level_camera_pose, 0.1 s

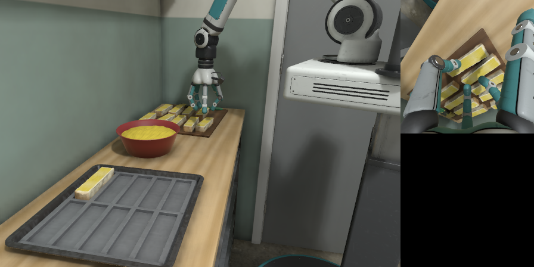R 23 289 1105, 0 100 -1, -94 0 33, 50, tips 0 -33 147, 111 -36 130, 19 27 147, -19 26 146, -110 -36 131. Base. Camera 1205, 1 34 94, 100 -2 0
R506572526500600499406500533050t500500500i500500500m500500500r500500500l500500500 B500500500

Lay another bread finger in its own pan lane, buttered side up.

R509576530500600500406500534050t500501500i501500499r501500500l497499497
